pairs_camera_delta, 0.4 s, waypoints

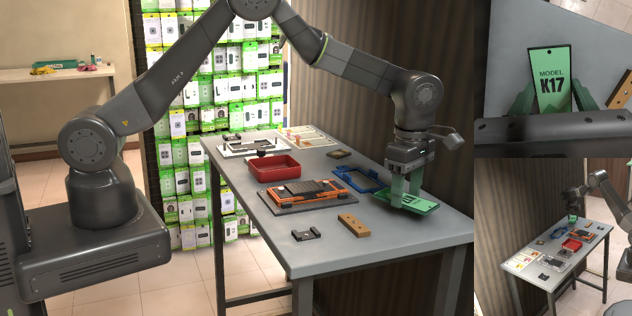R 357 82 897, 4 94 34, -78 24 -58, 57. Base. Camera 439, -3 -94 -35

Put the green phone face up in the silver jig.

position x=-59 y=-59 z=+64 rotation rx=+0.2 ry=-12.2 rz=-3.9 grip=-10 | base forward=+0 left=+0 turn_left=+0.0
